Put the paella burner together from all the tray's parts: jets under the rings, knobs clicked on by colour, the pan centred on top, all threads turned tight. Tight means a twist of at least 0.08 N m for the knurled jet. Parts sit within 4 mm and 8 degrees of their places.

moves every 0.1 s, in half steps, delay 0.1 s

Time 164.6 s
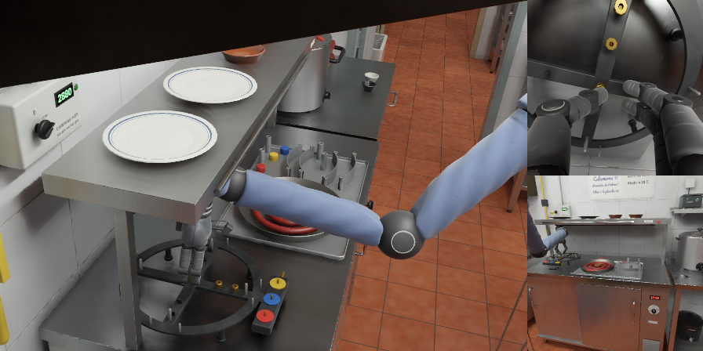C532 R469747531489599492495491401021t500478677i515521678m485521678e597712532

hold
R503502499
R502512501502502501500
R495512502497536501500
R488510504492582499500
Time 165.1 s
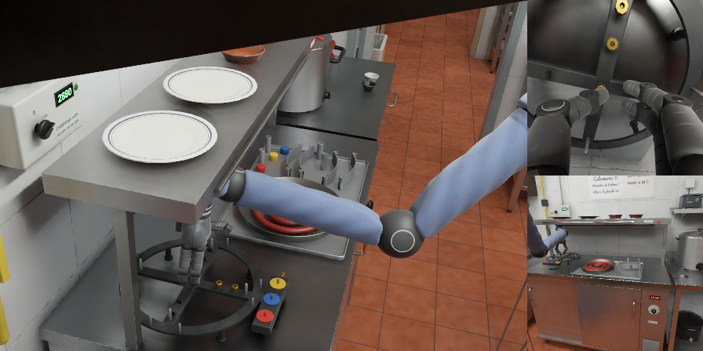C532 R468748532489599493486491401019t500479676i515521678m485521678e598713535

R483508506489610500500t500498501
R484508509489620500500t500497501
R486508514489620502500
R490508516488620504500t500497502
R495508519489622502500t500497502
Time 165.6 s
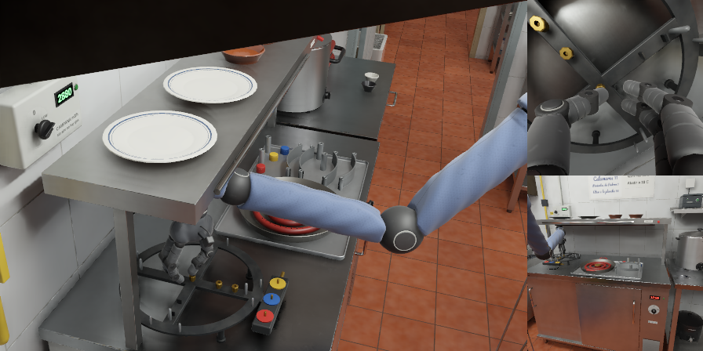C532 R464747535484599497408484465020t500478676i515521678m485521678e600717544

R501508520489620502500
R506510519489622502500t500497502
R510510519490620503500
R515510516491622501500
R520510514491622501500t500493503
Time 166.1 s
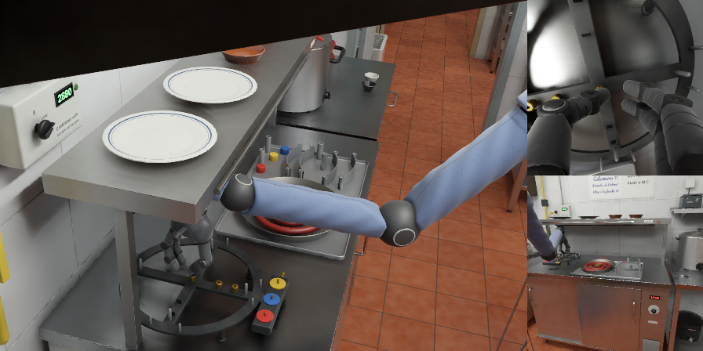C532 R465748541485599503427487567017t500482675i515521678m485521678e600717553

R522510510491620501500t500492503
R523510506489620500500t500490503
R525510501490622498500t500489504
R527510495490624498500t500488504
R526510488492620499500t500487504e483484511
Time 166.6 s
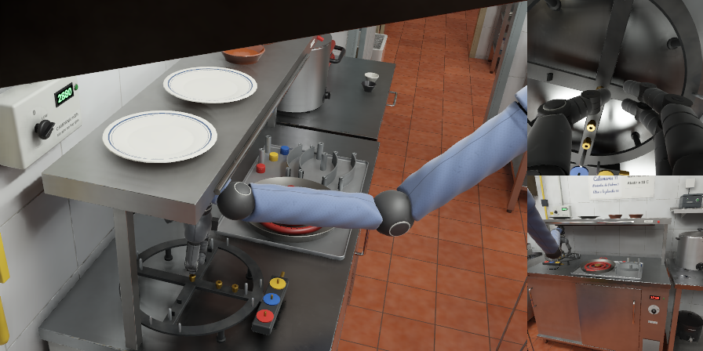C532 R470748543491600505527498596016t500482675i515521678m485521678e597714560

R523508485491620497500t500486504e480482508
R518508481491622497500t500485505
R514508480491620497500
R508502484494588498500t500487504
R505494491t500488504
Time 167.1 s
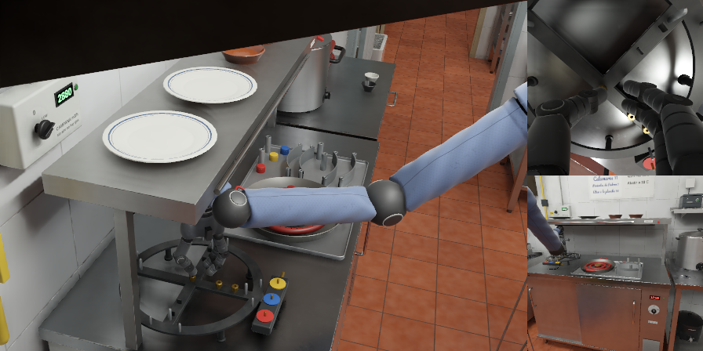C532 R474748539495600501595504530021t500477677i515521678m485521678e592709564

R502492501503484499500e505504487
R499494508507442498500t500498500e515516482
R498494512508416501500t500508497e516518480
R493492512510400502500t500510497e515516482
R489494513510388502500
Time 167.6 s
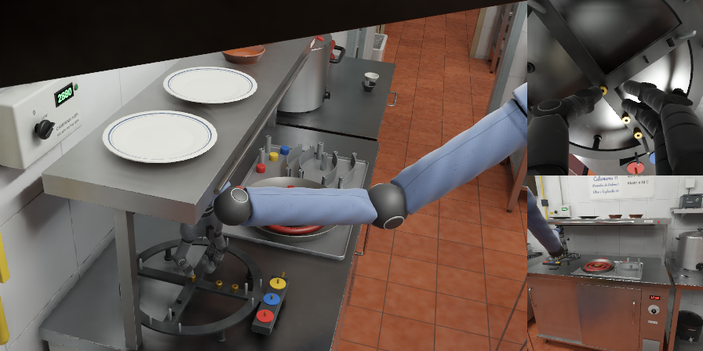C532 R473748540495600504575501566027t500472678i515521678m485521678e595712563

R484496509510382502500t500504499
R481496506510380502500
R483494500511382504500
R482494496509382503500
R484494490510382502500
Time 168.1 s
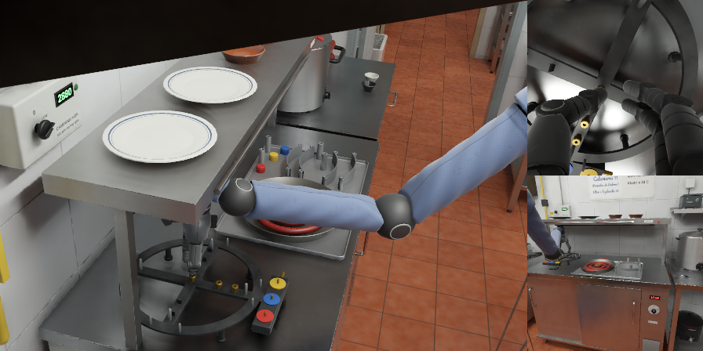C532 R467747542488599506467491594021t500477677i515521678m485521678e600717556

R485494488510384502500
R489496483509394503500
R493496485508406503500
R497496484508410501500
R498496482510400502500
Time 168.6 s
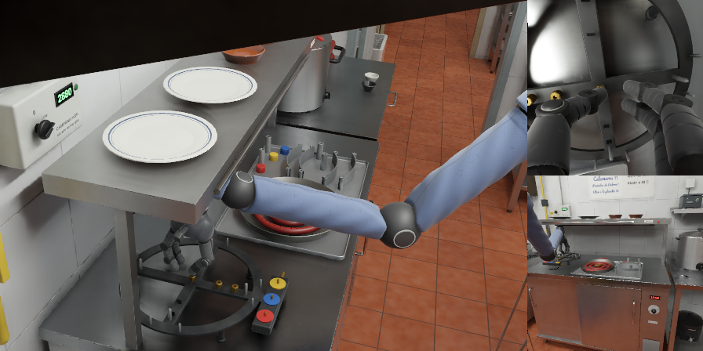C532 R464747539484599501405484527021t500477677i515521678m485521678e601718549

R501496479510388502500
R506496477510384502500
R510496478510380502500
R514498480511380500500
R519498483511380500500
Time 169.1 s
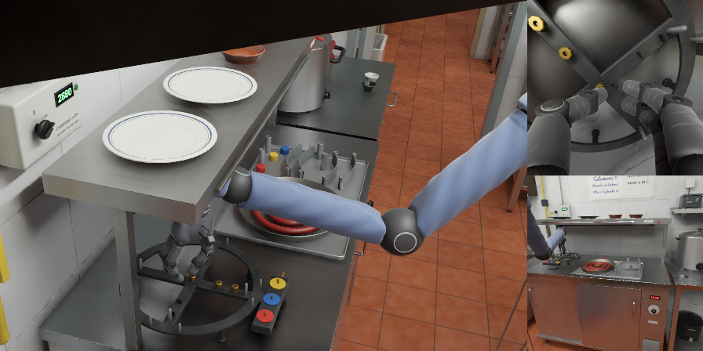C532 R465747533485599494432485428021t500477677i515521678m485521678e600716539

R522498487511382500500
R520496492511396500500
R512496496506440500500
hold
hold
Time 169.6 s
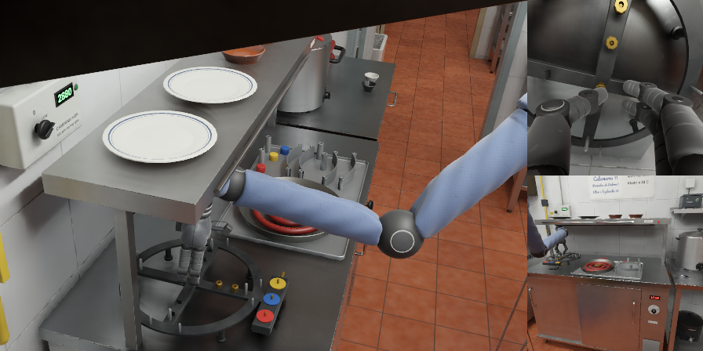C532 R469747532489599492495492400021t500477677i515521678m485521678e597712533

hold
R503506497
R503514497498508499500
R496512501496548499500
R489510502492592499500
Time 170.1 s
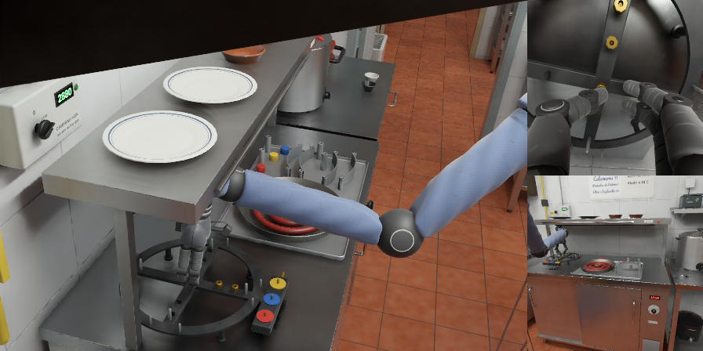C532 R468748532488599493481491402020t500478676i515521678m485521678e597713535

R485508507487616500500
R486508510487622502500
R491508514487622502500t500499501
R493508514489622502500
R498508518489622502500
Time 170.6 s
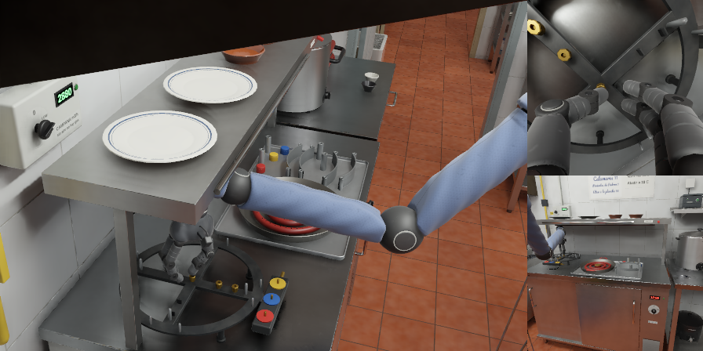C532 R464747536484599498406484471021t500478676i515521678m485521678e600717544

R502510518489622502500t500499501
R506510517489622502500t500498502
R511510517489622502500
R516508514491622501500t500495503
R521508512491622501500t500493503
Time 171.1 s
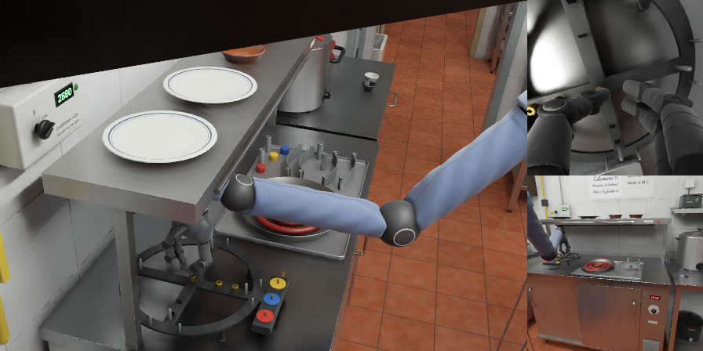C532 R465748541486599504432487572016t500483675i515521678m485521678e600717553

R523508508491620501500
R526510503489622500500t500490503
R526510499490622498500t500488504
R526510493490622498500t500487504
R524510487490620498500t500487504
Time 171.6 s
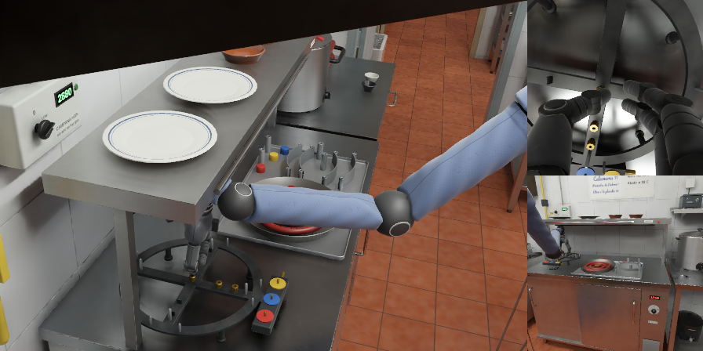C532 R471748542492600505533498594016t500483675i515521678m485521678e597714560

R521508484491620497500t500485505
R516508480491622497500t500485505
R511508481491614497500e478476496
R509500486495572496500t500488503e487486495
R505494493501522498500e494496493
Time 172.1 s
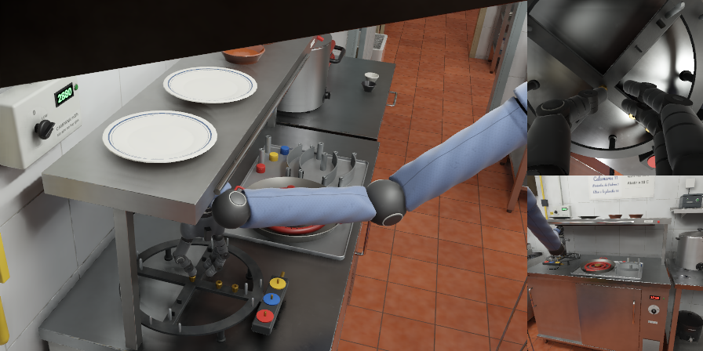C532 R474748539496600500596504528022t500476677i515521678m485521678e593710563

R501492504505458498500t500490503
R495492513509408499500t500502499
R492492516510386502500t500509497
R489494513512380502500t500510497
R486494510512380502500
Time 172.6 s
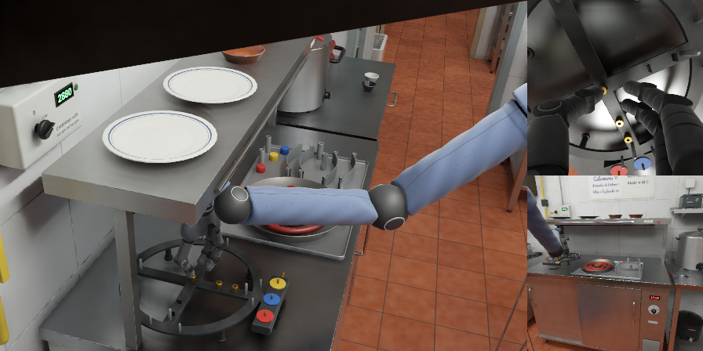C532 R472748542494600505551499586024t500475677i515521678m485521678e596714562

R482494504509380503500
R481496499509382503500
R482496496512382502500
R484496490512382502500
R485494488509382503500
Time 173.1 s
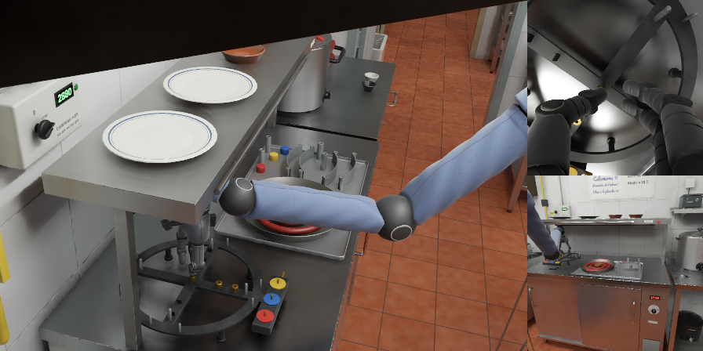C532 R467747542487599506457489589021t500477677i515521678m485521678e600717556

R489494483510380502500
R492494480510382502500
R496496477510382502500
R500498477510382502500
R504496478510382502500
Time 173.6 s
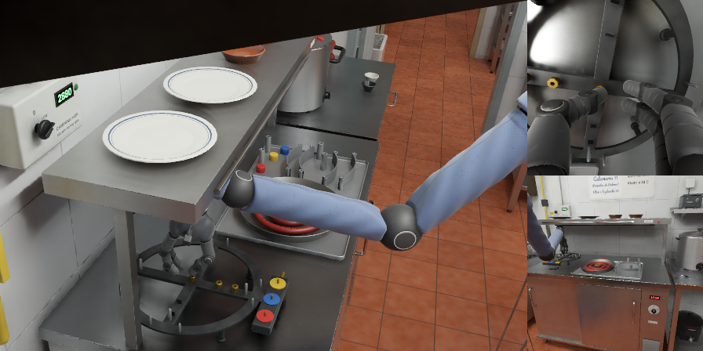C532 R464747536483599499402483490021t500477677i515521678m485521678e601718546

R509496480510382502500
R516496480510382502500
R519498483511382500500
R520498486511382500500
R521498490511388500500e472466473
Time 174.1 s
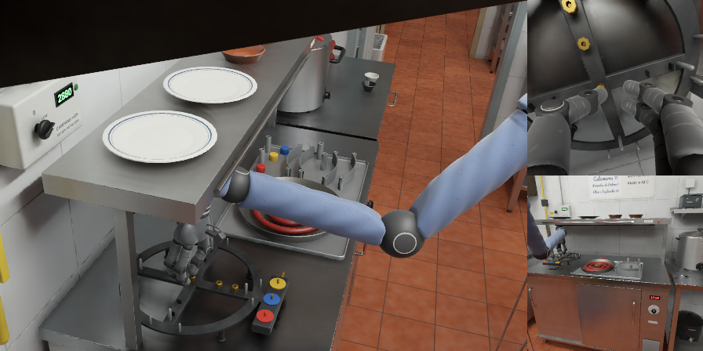C532 R467747532486599493455487412021t500477677i515521678m485521678e600715538

R515498495506430500500e478474485
hold
hold
R503496499501500498500
hold
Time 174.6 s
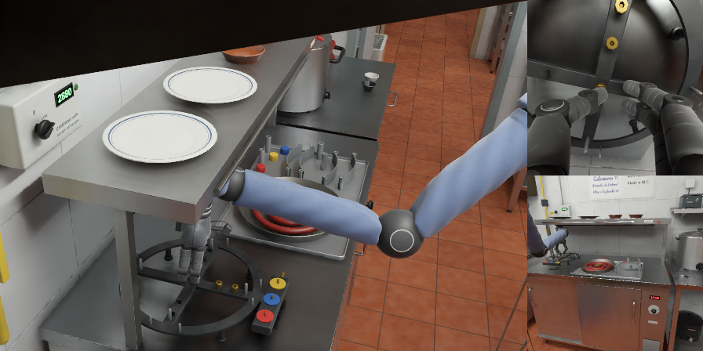C532 R469747531489599492495491401021t500477677i515521678m485521678e597711532

hold
R504506499
R503512499499508502500
R496510501496550501500
R489510502492594499500
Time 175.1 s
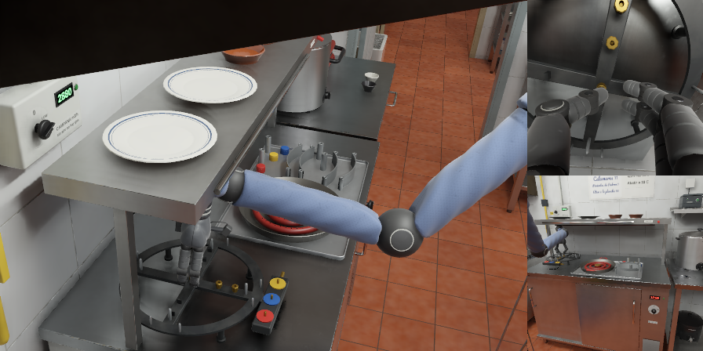C532 R468748532488599493481490402020t500478676i515521678m485521678e597712535

R485508507489616500500t500499501
R486508510487622502500
R488508515487622502500
R492508516487620502500t500498502
R498508518489622502500
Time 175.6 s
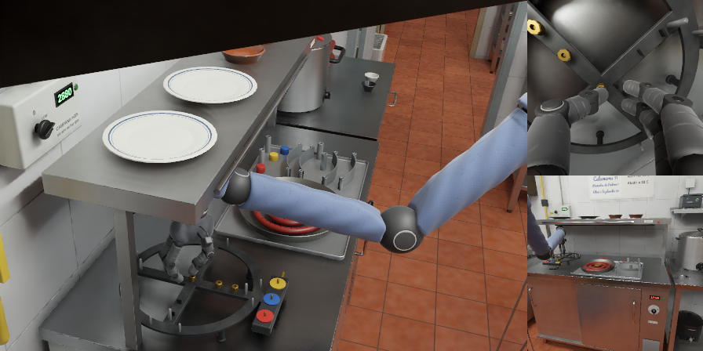C532 R464748536484599497406484470020t500478676i515521678m485521678e600717544

R502510518489622502500
R506510517490622503500
R511510517490622503500t500497502
R513510516490622503500
R519510511489622500500t500494502
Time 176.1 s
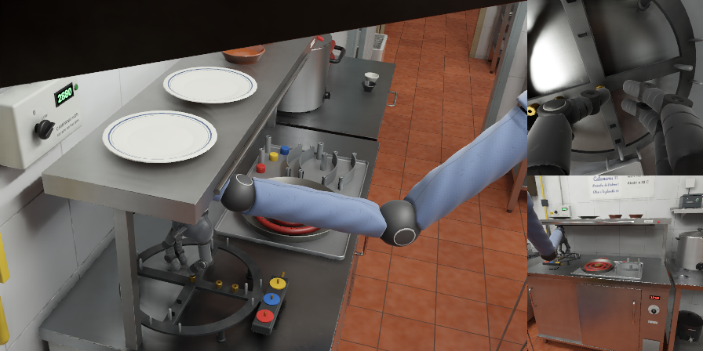C532 R465748541485599504431487571016t500482675i515521678m485521678e601717553

R523510508489622500500t500492503
R525510503491622501500t500490503
R526508499492622499500t500489504
R525508494490620498500t500487504
R524508487490622498500t500487504
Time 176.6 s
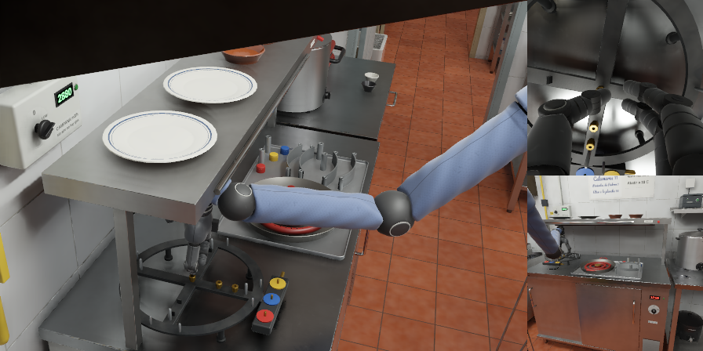C532 R471749542492600505533498594016t500483675i515521678m485521678e597714560

R521508484490622498500t500486504
R516508480491620497500t500486505e477478500
R511506481491614497500t500487504
R507500486495572496500t500489504
R505492493501522498500
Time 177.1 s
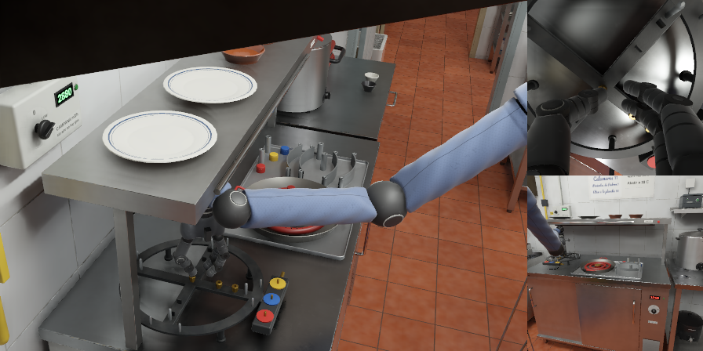C532 R474749539495600500595504530021t500478676i515521678m485521678e593711563

R500492506504458499500
R495494513509408499500t500498500
R492492516511384500500t500507497
R489492513512382502500t500509497
R486494510511380504500
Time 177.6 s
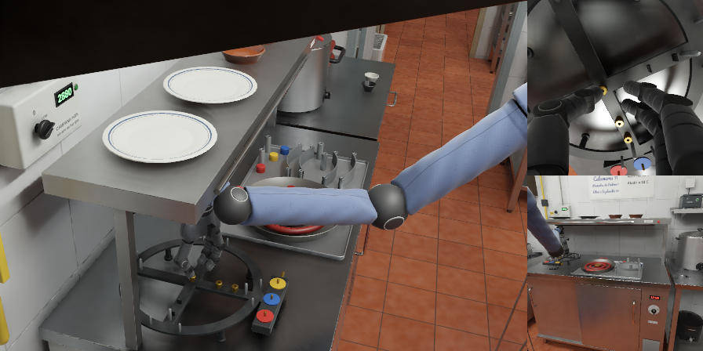C532 R472748542494600505551498586025t500474677i515521678m485521678e596713562

R483496505509382503500t500504499
R481496499510382502500
R481496495512382502500
R483494489511380504500
R485494488509380503500
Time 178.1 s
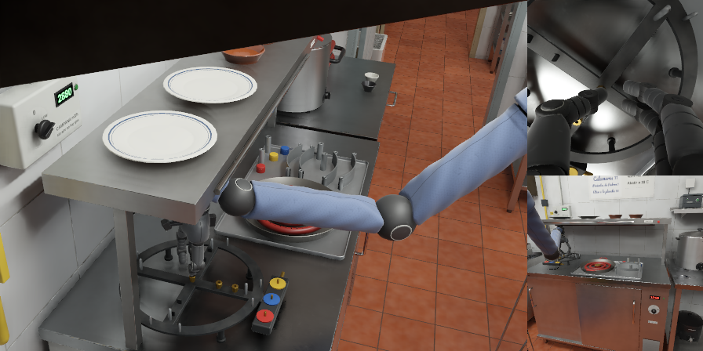C532 R466747542487599505447488584021t500477677i515521678m485521678e600717555

R489494483510380502500
R492494480510380502500
R496496477510382502500
R499496478510384502500
R504496478510382502500
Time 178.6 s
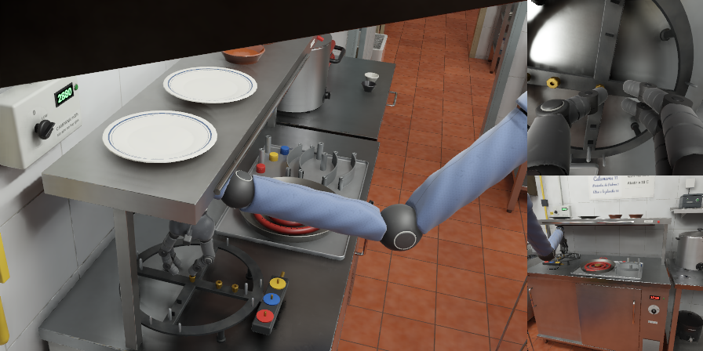C532 R464747537483599499402483491021t500477677i515521678m485521678e601718546

R510496478510380502500
R516498480510380502500e481478465
R519498483510382502500e476472468
R520498486511382500500
R521498490511390500500
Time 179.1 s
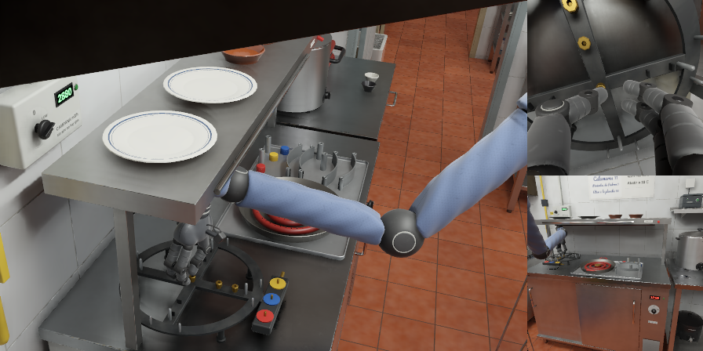C532 R467747532487599492465488407021t500477677i515521678m485521678e598713535

R515498495506430500500
hold
R504496499503496499500
hold
hold
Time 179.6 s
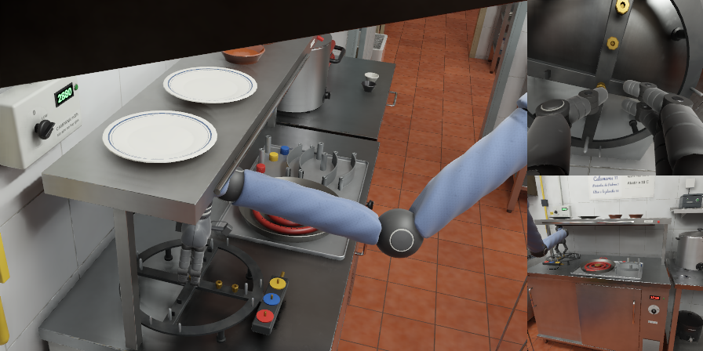C532 R469748532489599492496492400021t500478676i515521678m485521678e597711533

R503506499500502500500
R501512498498510499500
R494510500494550500500
R487510502492592499500
R485508507489614500500t500499501
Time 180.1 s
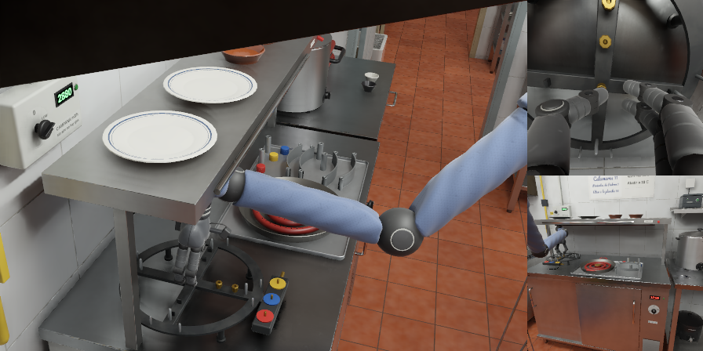C532 R467748532488599494462489408020t500479676i515521678m485521678e598713537

R486508510487620502500
R489508513487620502500
R492508516489622502500t500498502
R498508518489622502500
R501510520489622502500t500498502
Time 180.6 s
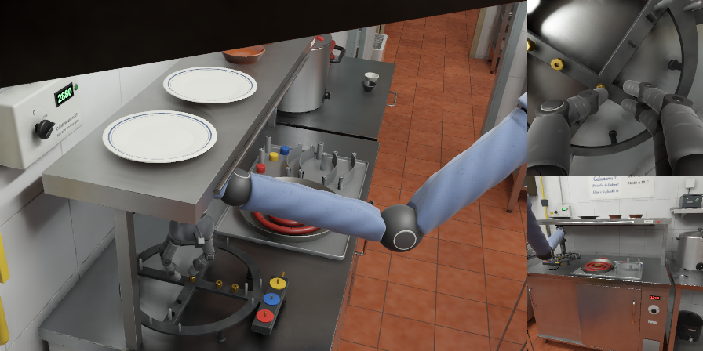C532 R464748537484599499402484492020t500478676i515521678m485521678e600717546

R506510519490622503500
R511510517490622503500t500496502
R516510514490620503500
R519510511489622500500t500493503
R523510508489620500500t500491503
